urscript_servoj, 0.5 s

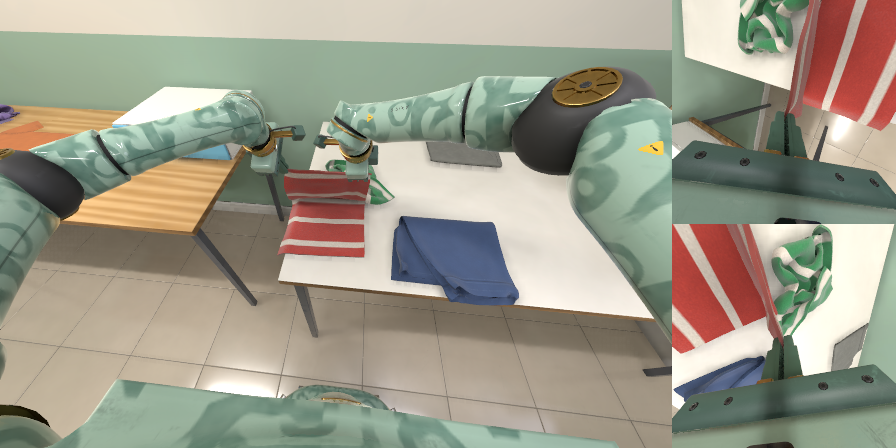R joints 109 -4 -122 63 -117 75 -38, 644 -15 174, 47 -16 -87, 88 2 48, 3. L joints 87 39 -83 89 86 -80 -16, 633 198 181, 47 -10 -88, -88 0 -47, 3. Torso joints 314. Base. Head 6 51. Camera 151 7 563, 62 6 -78, 10 -100 0
servoj([1.8950, -0.0624, -2.1308, 1.0910, -2.0499, 1.3028, -0.6636]) # right
rq_move(248) # right
servoj([1.5219, 0.6886, -1.4443, 1.5572, 1.5059, -1.4020, -0.2737]) # left
rq_move(249) # left
set_torso([0.314])
set_base([0.000, 0.000, 0.0000])
set_head([0.0974, 0.8983])

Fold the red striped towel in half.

servoj([1.8843, -0.0254, -2.1799, 1.3261, -2.2157, 1.2729, -0.3755]) # right
rq_move(252) # right
servoj([1.4287, 0.7772, -1.4753, 1.7561, 1.3301, -1.3490, -0.1371]) # left
rq_move(255) # left
